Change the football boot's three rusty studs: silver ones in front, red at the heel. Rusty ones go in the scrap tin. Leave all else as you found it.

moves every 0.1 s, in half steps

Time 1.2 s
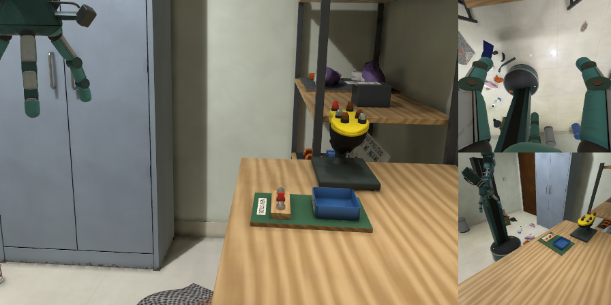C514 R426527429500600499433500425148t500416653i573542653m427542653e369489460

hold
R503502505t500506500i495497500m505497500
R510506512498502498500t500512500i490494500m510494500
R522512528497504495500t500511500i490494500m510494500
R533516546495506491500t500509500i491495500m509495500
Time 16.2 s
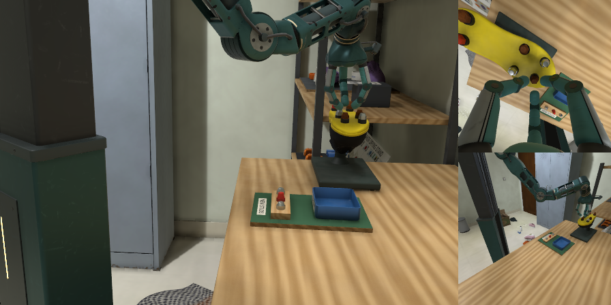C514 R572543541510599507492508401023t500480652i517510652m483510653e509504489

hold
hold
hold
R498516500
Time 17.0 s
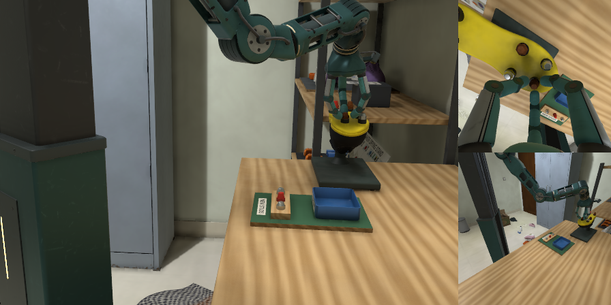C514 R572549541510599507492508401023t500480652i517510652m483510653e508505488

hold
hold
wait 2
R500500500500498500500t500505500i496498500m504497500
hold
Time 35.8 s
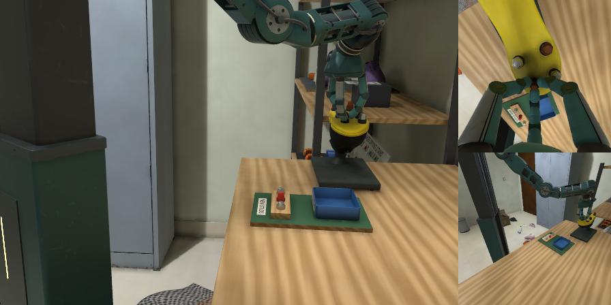C514 R572550541510599507560500420012t500485652i512507652m489507652e517496491

R500498500490398494500
R500498500492410494500
R498498500492426494500t500509496i490494494m509494495
R498498500496456496500t500508497i491494495m508495496
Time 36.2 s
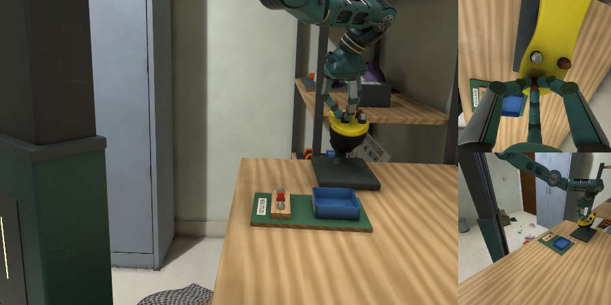C514 R572550541510599507594493467012t500485652i512507652m488507652e526479499

Ri491494495m508495496
R498498500500498500500i490494495
Rm509494495
Rt500505498i493496496m506496497
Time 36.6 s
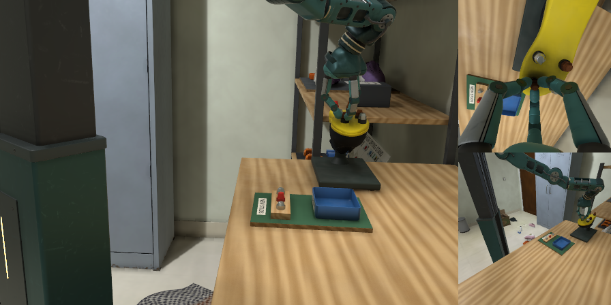C514 R572550541510599507595493470012t500486652i513507653m488507652e527477500

R500500500500502500500t500501499i498499499m501499499
Rt500499500i501500500m499500500
R500498500500504500500t500498500i501501500m499501500
R500498500502514500500t500498500i502501500m498501500
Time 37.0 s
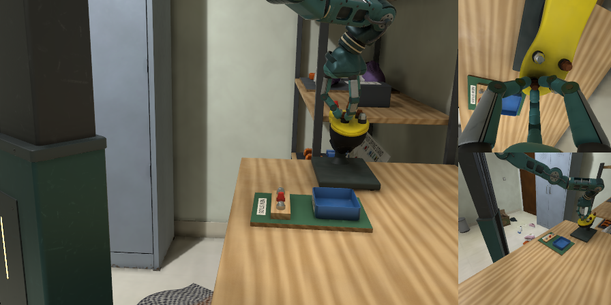C514 R572549541510599507594493467016t500484653i515508653m487508653e527477500

R500498500504546502500t500497500m498501500
R500498498508576506500t500497500i503502500m497502500
R500498498510596506500m497502500
R498500498510606506500
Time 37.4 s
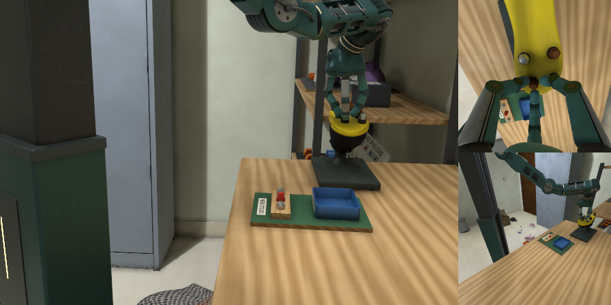C514 R572549541510599506564499423022t500480653i517510653m484509653e520491494

R496500500512614508500
R498500500512616508500
R500500500512616508500i500500499
R498500502512616508500
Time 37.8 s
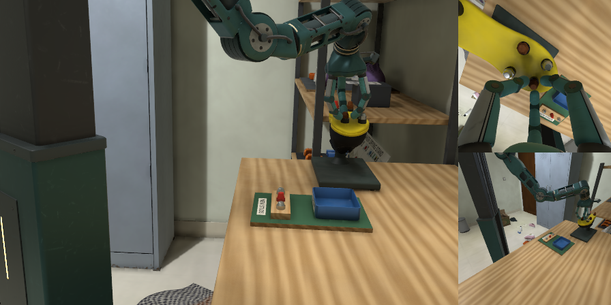C514 R572549541509599507487508401023t500480653i517510653m483510653e509504488

R498500502512614506500
R498502500510614506500
R500502502508584504500
R500500504506540502500
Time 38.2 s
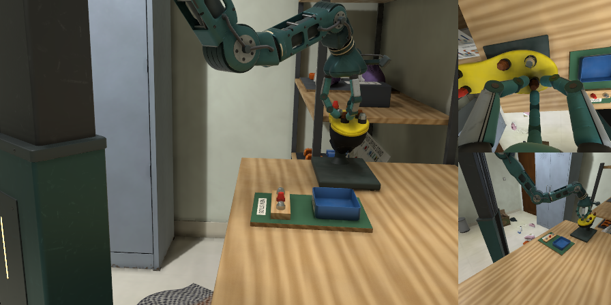C514 R572549541510599507429512431023t500480653i517510652m483510653e500509489

hold
hold
R500502498498498500500t500501500m501499500
R500502498498496500500t500505500i496498500m505497500
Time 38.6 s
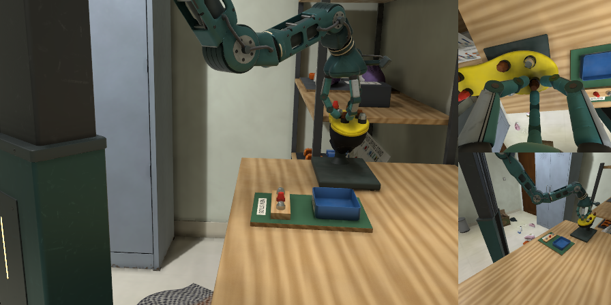C514 R572550541510599507428512432022t500481653i517510652m483510653e500510489

R500502500498496500500
R500502500498488500500t500505500m505497500
R500502500494452498500t500500499i496498500m501499499
R500502498490412494500t500500499i496498500
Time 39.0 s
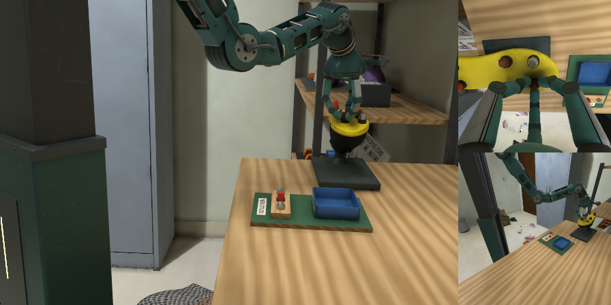C514 R571550541509599506445510417015t500483653i513508652m487508653e501509489

R500500498490390492500i496498500m500500499
R500500498490384494500t500506498i497498498m506496498
R500498500490384494500t500511496i492495495m511493495
R500498500490384494500t500514494i488493492m515491492
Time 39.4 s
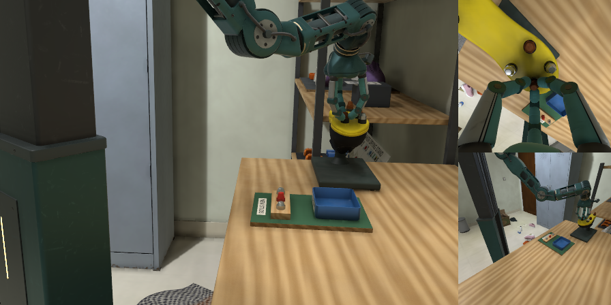C514 R571550541510599506523504403013t500484652i512507652m488507652e511502489

R500500500490384492500m513492492
R500498500490386492500
R500498500490398494500i488492492m512492493
R500498500490410494500t500511495
